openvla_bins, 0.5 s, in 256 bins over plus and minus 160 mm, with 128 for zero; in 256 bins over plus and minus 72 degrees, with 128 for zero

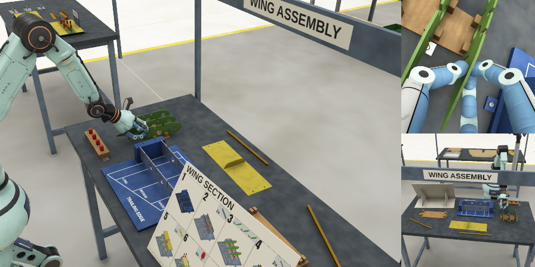R -235 -5 1627, 61 40 69, 51 47 -72, 0, tips 0 -8 145, 5 4 145, -5 5 145. Base. Camera 939, 1 -84 -54

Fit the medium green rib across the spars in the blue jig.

137 99 57 128 129 128 75 128 128 128 128 128 128 128 128 128 128 128 128
